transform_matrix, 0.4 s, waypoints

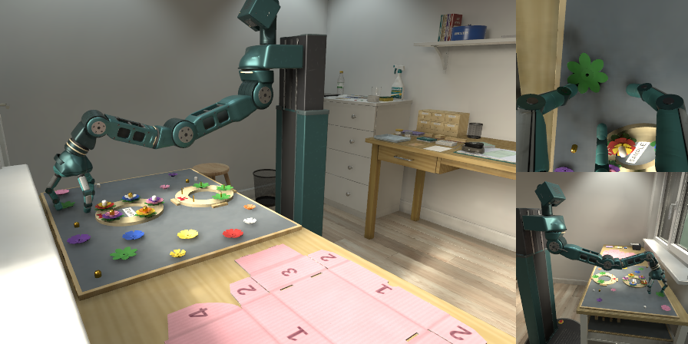R 716 147 29, 1 1 -100, -100 9 -1, 84, tips 0 -50 152, 43 25 152, -43 25 152. Base. Camera 660 1282 416, -40 -87 -28, -91 42 0
matrix: -0.088 -0.996 0.007 0.716 -0.996 0.088 0.008 0.147 -0.008 -0.007 -1.000 0.029; gripper: 0.084; thumb: 0.000 -0.050 0.152; index: 0.043 0.025 0.152; middle: -0.043 0.025 0.152
base: 0.000 0.000 0.000

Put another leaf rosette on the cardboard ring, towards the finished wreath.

matrix: -0.088 -0.996 0.004 0.694 -0.996 0.088 0.006 0.089 -0.007 -0.004 -1.000 0.029; index: 0.044 0.025 0.152; middle: -0.044 0.025 0.152
